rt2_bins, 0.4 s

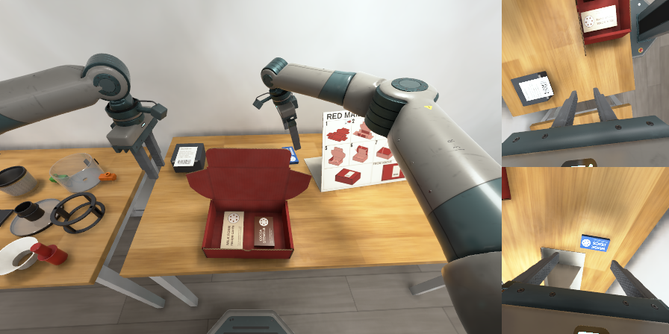R 756 -163 144, 4 -35 -94, 99 15 -2, 128. L 518 278 205, 0 0 -100, -100 5 0, 40. Base. Head 0 46. Camera 137 2 612, 69 0 -72, 0 -100 0

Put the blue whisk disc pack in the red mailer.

0 144 128 84 128 128 128 0 128 128 128 128 128 128 175 128 128 128 128 128
